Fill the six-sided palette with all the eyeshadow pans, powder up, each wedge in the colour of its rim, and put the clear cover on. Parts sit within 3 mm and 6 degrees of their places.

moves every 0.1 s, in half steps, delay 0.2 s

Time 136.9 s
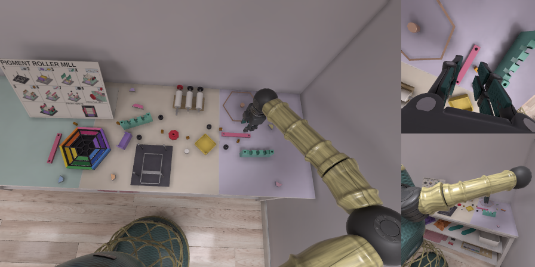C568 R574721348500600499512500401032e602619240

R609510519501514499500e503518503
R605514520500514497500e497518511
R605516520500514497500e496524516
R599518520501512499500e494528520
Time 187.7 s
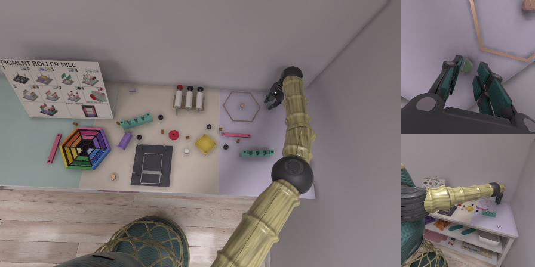C568 R608740388499600500457500590032e575652277

R499518499
R499512499e499516501
R497506500
hold
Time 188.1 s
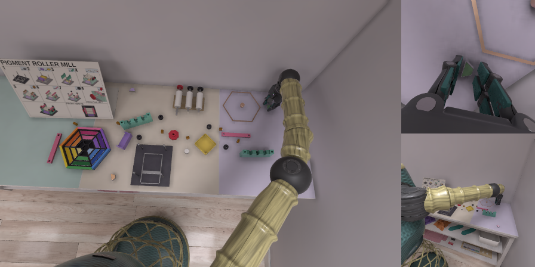C568 R608745388500600500457500590032e575655277

R499500499
R499500499500500500480
hold
hold
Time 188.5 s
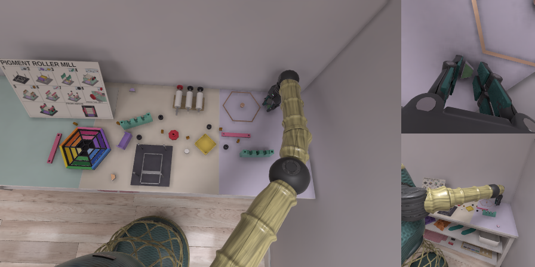C568 R608745388500600500457500590032e575655277

hold
hold
hold
R493470499500502500490
R480444494
